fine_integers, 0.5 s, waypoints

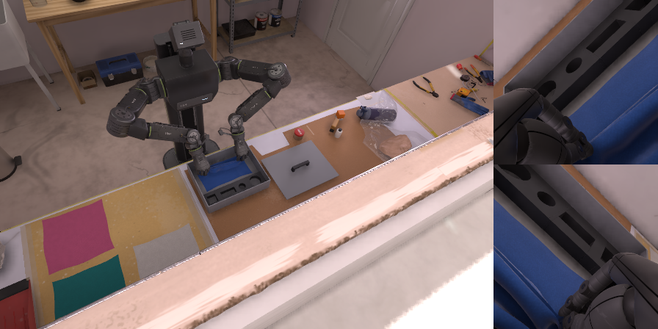R 481 -94 42, 0 3 -100, 100 7 0, 0, tips 11 36 103, 18 41 105, 2 43 106, -11 38 102, -23 40 91. L 479 83 43, 0 -3 -100, -100 4 0, 0, tips 13 -42 103, 18 -40 105, 3 -40 104, -11 -38 102, -24 -40 92. Base. Camera 1217 -342 1248, -47 31 -83, 45 89 7
48056,-9427,4166,-21270,-22774,-332,0,1074,3641,10304,1834,4133,10527,205,4263,10586,-1095,3791,10236,-2274,3987,9129,47918,8328,4255,21581,-22481,382,0,1290,-4167,10253,1840,-3962,10467,308,-3994,10420,-1064,-3846,10245,-2356,-3969,9175,0,0,0

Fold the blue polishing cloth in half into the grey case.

49549,-9385,4142,-21261,-22805,-383,0,1875,7164,7835,1499,1918,9215,412,2958,9772,-1094,3783,10234,-2265,3984,9129,49709,8359,4273,21509,-22583,345,0,1889,-7439,7830,1519,-1905,9266,449,-2926,9844,-1064,-3840,10244,-2347,-3966,9175,-2,73,1
